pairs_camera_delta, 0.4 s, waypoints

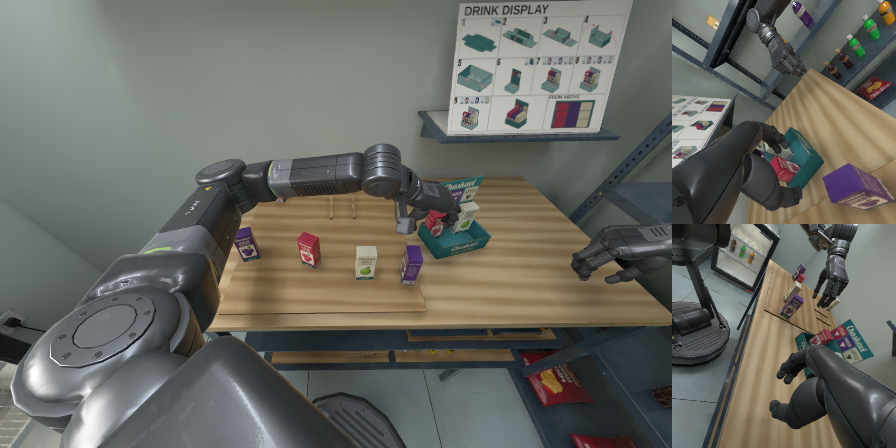R 540 106 461, 2 71 70, -94 -22 25, 31, tips 15 24 124, 24 70 126, 7 70 126, -10 40 66, -22 39 60. L 223 0 532, 21 50 84, -97 17 14, 57, tips 15 -10 124, 23 -82 125, 6 -83 125, -10 -40 66, -21 -39 60. Base. Head 35 43. Camera 543, -2 -71 -70

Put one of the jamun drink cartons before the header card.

R: position x=+0 y=+0 z=+0 grip=-1 thumb thumb_x=+0 thumb_y=+0 thumb_z=+0 index index_x=+0 index_y=+0 index_z=+0 middle middle_x=+0 middle_y=+0 middle_z=+0 ring ring_x=+0 ring_y=+0 ring_z=+0 little little_x=+0 little_y=+0 little_z=-1 | L: position x=-38 y=+42 z=-19 rotation rx=-12.7 ry=+11.0 rz=+0.6 grip=+1 thumb thumb_x=+0 thumb_y=+0 thumb_z=+0 index index_x=+0 index_y=+0 index_z=+0 middle middle_x=+0 middle_y=+0 middle_z=+0 ring ring_x=+0 ring_y=+0 ring_z=+0 little little_x=+0 little_y=+0 little_z=+0 | base forward=+0 left=+0 turn_left=+0.0
